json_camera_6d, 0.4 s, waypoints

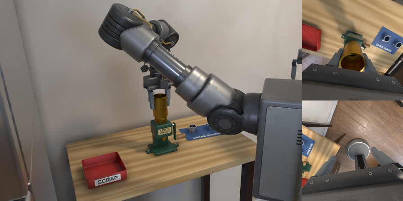R 583 -64 997, 6 94 35, 91 9 -40, 110. L 35 16 1084, 6 94 35, 90 -20 39, 58. Camera 1436, -6 -94 -35
{"right": {"position": [0.583, -0.064, 0.997], "rotation": [0.408, -0.341, 0.847, 0.911, 0.092, -0.402], "gripper": 0.110}, "left": {"position": [0.035, 0.016, 1.084], "rotation": [-0.439, -0.289, 0.851, 0.897, -0.201, 0.395], "gripper": 0.058}}

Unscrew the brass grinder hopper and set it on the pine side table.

{"right": {"position": [0.583, -0.064, 0.997], "rotation": [0.408, -0.341, 0.847, 0.911, 0.092, -0.402], "gripper": 0.110}, "left": {"position": [0.022, -0.014, 1.076], "rotation": [-0.439, -0.289, 0.851, 0.897, -0.200, 0.394], "gripper": 0.048}}
